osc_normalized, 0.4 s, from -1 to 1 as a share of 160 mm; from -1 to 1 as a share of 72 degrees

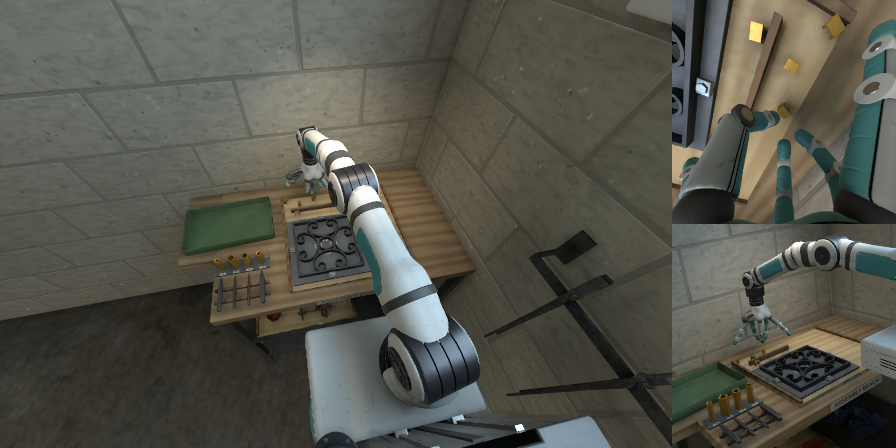R 789 130 84, -1 0 -100, 88 -48 -1, 28, tips 0 -22 147, 112 -36 130, 13 18 147, -13 18 147, -113 -36 129. Base. Camera 18 174 854, 59 -11 -80, -18 -98 0

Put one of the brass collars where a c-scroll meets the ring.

[-0.001, 0.001, -0.050, 0.000, 0.000, 0.000, 0.65, 0.000, 0.000, 0.000, 0.000, 0.000, 0.000, 0.000, 0.000, 0.000, 0.000, 0.000, 0.000, 0.000, 0.000, 0.000, 0.000, 0.000, 0.000]
